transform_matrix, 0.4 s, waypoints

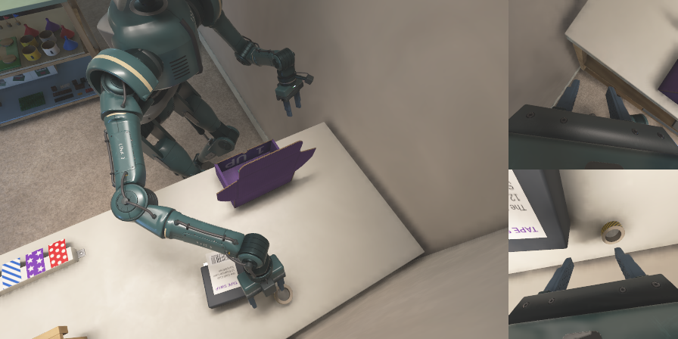R 590 -533 92, 33 -26 -91, 64 77 1, 76. L 469 142 67, 38 -14 -91, -33 -94 1, 50. Base. Camera 546 -617 915, -13 46 -88, 94 35 4
right matrix: -0.698 0.637 0.326 0.590 0.581 0.771 -0.262 -0.533 -0.419 0.006 -0.908 0.092; gripper: 0.076
left matrix: 0.864 -0.329 0.382 0.469 -0.299 -0.944 -0.139 0.142 0.406 0.006 -0.914 0.067; gripper: 0.050
base: 0.000 0.000 0.000

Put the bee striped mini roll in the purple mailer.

right matrix: -0.698 0.652 0.295 0.631 0.603 0.758 -0.249 -0.501 -0.386 0.004 -0.922 0.065; gripper: 0.077
left matrix: 0.864 -0.330 0.381 0.470 -0.298 -0.944 -0.140 0.142 0.406 0.007 -0.914 0.067
